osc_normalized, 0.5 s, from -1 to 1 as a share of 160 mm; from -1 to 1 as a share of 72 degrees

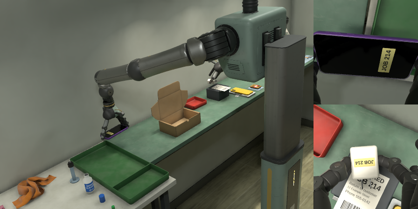R 653 -465 980, 48 25 -84, 50 -87 2, 33, tips 0 -28 144, 23 77 145, 0 23 146, -23 78 145. L 645 397 971, 1 -2 -100, -10 100 -2, 126, tips 0 83 141, 23 -80 143, 0 -81 143, -23 -81 143. Base. Camera -738 1266 1798, 69 -60 -40, -69 -72 -11

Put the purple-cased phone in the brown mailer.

[-0.003, 0.012, 0.006, 0.000, 0.000, 0.000, 0.71, 0.000, 0.000, 0.000, 0.000, 0.000, 0.000, 0.000, 0.000, 0.000, 0.000, 0.000, 0.000, -0.003, 0.011, -0.002, 0.000, 0.000, 0.000, -1.00, 0.000, 0.000, 0.000, 0.000, 0.000, 0.000, 0.000, 0.000, 0.000, 0.000, 0.000, 0.000, -0.001, 0.005, 0.001]
